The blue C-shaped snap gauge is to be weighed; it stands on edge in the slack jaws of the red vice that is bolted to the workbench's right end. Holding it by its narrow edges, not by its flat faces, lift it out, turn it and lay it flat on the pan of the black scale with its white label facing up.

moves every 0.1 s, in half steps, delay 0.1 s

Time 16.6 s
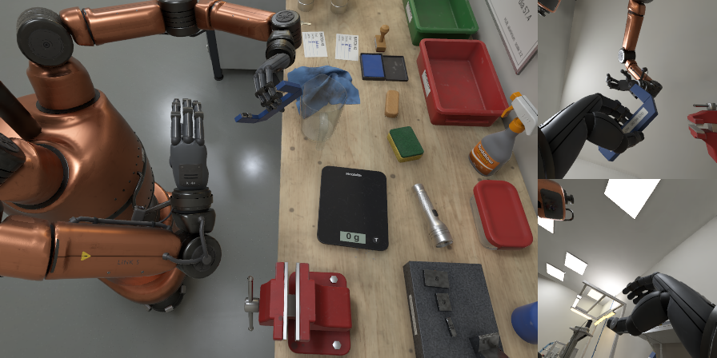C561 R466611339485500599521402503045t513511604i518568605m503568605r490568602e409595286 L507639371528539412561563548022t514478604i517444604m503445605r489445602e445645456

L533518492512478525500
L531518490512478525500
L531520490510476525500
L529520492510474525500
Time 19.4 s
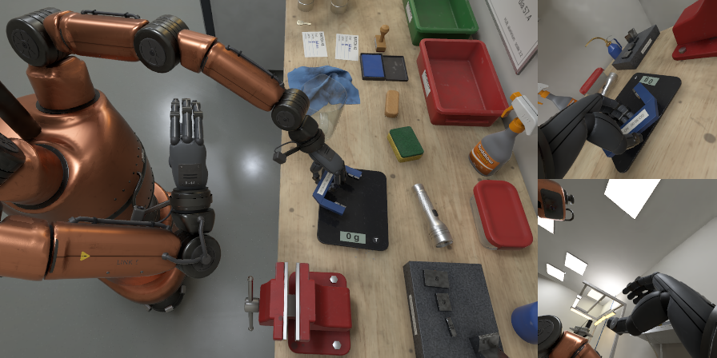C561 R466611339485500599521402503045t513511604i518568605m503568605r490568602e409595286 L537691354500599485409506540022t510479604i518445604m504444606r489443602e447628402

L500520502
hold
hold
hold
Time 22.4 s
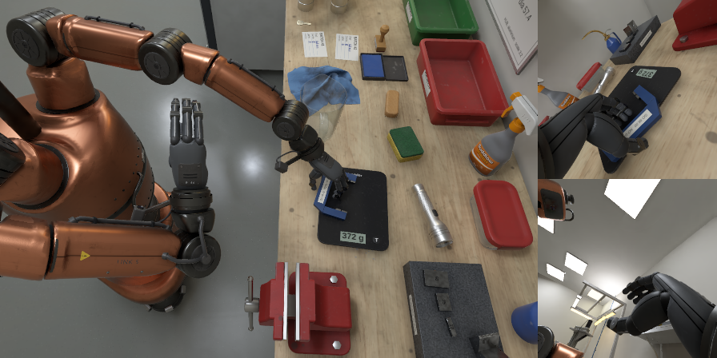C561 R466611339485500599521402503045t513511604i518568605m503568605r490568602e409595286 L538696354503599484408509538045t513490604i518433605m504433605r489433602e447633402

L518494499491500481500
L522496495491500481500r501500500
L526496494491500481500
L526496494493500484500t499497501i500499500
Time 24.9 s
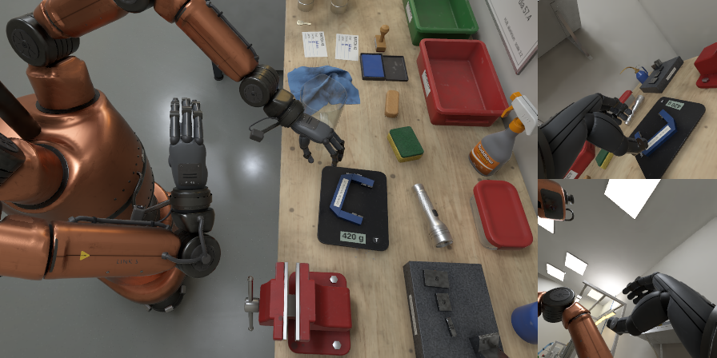C561 R466611339485500599521402503045t513511604i518568605m503568605r490568602e409595286 L533668358530591472415539536045t513489605i518432605m504432605r490432602e440600415

hold
L500500498
hold
hold
hold
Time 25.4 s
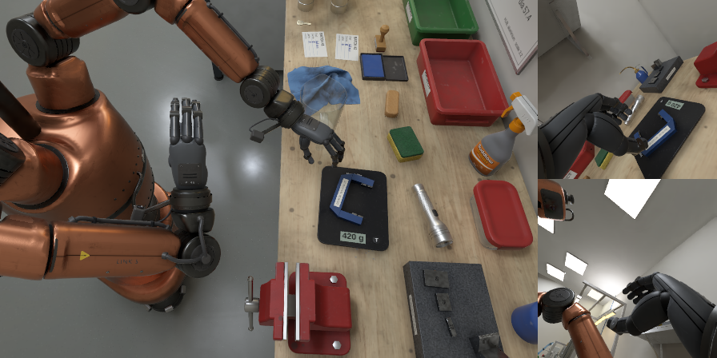C561 R466611339485500599521402503045t513511604i518568605m503568605r490568602e409595286 L533668358530591472415539536045t513489605i518432605m504432605r490432602e440600415

hold
hold
hold
hold
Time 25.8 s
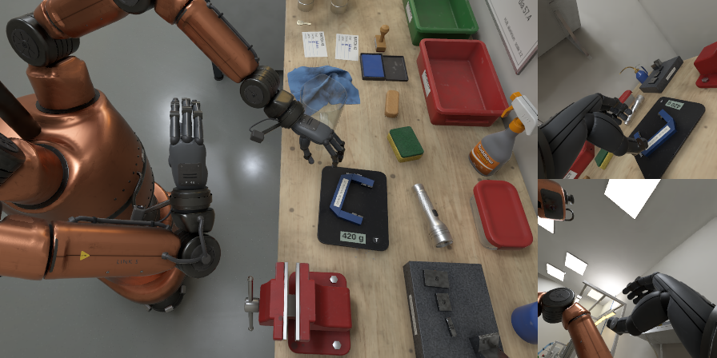C561 R466611339485500599521402503045t513511604i518568605m503568605r490568602e409595286 L533668358530591472415539536045t513489605i518432605m504432605r490432602e440600415

hold
hold
hold
hold
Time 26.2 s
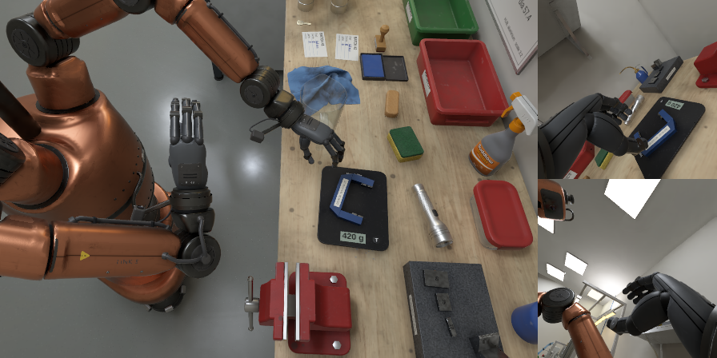C561 R466611339485500599521402503045t513511604i518568605m503568605r490568602e409595286 L533668358530591472415539536045t513489605i518432605m504432605r490432602e440600415

done
